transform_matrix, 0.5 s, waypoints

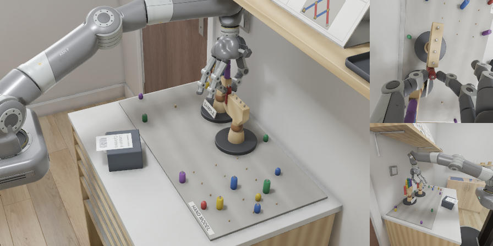R 782 64 197, -5 -18 -98, -99 -13 7, 14, tips 0 -18 175, 30 95 176, 0 20 177, -30 95 176. Base. Camera 100 -1262 1127, 30 75 -59, 93 -37 0
matrix: 0.144 -0.988 -0.047 0.782 -0.974 -0.133 -0.184 0.064 0.176 0.072 -0.982 0.197; gripper: 0.014; thumb: 0.000 -0.018 0.175; index: 0.030 0.095 0.176; middle: 0.000 0.020 0.177; ring: -0.030 0.095 0.176
base: 0.000 0.000 0.000

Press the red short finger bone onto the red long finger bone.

matrix: 0.135 -0.990 -0.043 0.755 -0.966 -0.121 -0.229 0.039 0.221 0.072 -0.973 0.233; gripper: 0.040; thumb: 0.000 -0.033 0.175; index: 0.030 0.119 0.162; middle: 0.000 0.030 0.178; ring: -0.030 0.119 0.162
